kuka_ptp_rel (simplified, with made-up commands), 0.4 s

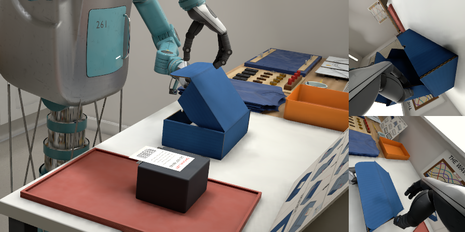R joints 149 19 -145 115 106 -24 48, 465 -91 1041, -14 -3 -99, 86 50 -13, 60, tips 15 9 125, 21 84 126, 4 85 125. L joints 19 45 -63 126 -56 -37 7, 445 98 917, 98 11 -15, -12 99 -11, 0, tips 13 -38 123, 18 -50 124, 4 -50 124. Torso joints 302. Base. Camera 863 -1189 1281, -36 87 -32, 91 41 9

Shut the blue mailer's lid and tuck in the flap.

R: PTP_REL {A1 -8.47, A2 -10.84, A3 13.30, A4 -9.63, A5 4.09, A6 -21.79, A7 23.60}
R: GRIP(60.9)
L: PTP_REL {A1 0.12, A2 -0.03, A3 -0.05, A4 0.09, A5 0.23, A6 -0.10, A7 -0.24}
L: SET_thumb({thumb_x 0.8, thumb_y 1.0, thumb_z 0.0})
L: SET_middle({middle_x -0.5, middle_y -1.2, middle_z 1.0})
